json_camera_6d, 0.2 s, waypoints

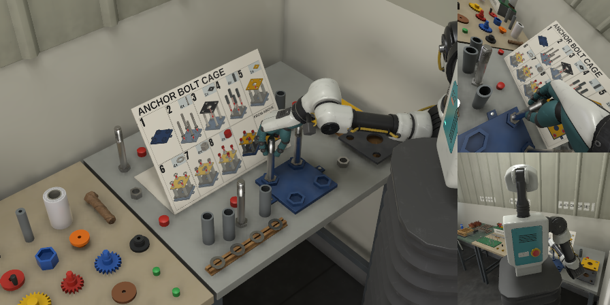R 114 -5 1691, -7 73 68, -97 -21 13, 13, tips 17 34 126, 22 63 127, 3 61 127, -10 40 66, -21 39 60. Base. Camera 1237, -2 -75 -66
{"arm": {"position": [0.114, -0.005, 1.691], "rotation": [-0.243, 0.651, -0.719, -0.968, -0.213, 0.134], "gripper": 0.013, "thumb": [0.017, 0.034, 0.126], "index": [0.022, 0.063, 0.127], "middle": [0.003, 0.061, 0.127], "ring": [-0.010, 0.040, 0.066], "little": [-0.021, 0.039, 0.060]}, "base": [0.000, 0.000, 0.000]}

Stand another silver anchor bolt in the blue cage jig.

{"arm": {"position": [0.114, -0.006, 1.690], "rotation": [-0.243, 0.651, -0.720, -0.968, -0.213, 0.134], "gripper": 0.027, "thumb": [0.017, 0.024, 0.125], "index": [0.022, 0.073, 0.126], "middle": [0.002, 0.070, 0.127], "ring": [-0.010, 0.040, 0.066], "little": [-0.022, 0.039, 0.060]}, "base": [0.000, 0.000, 0.000]}
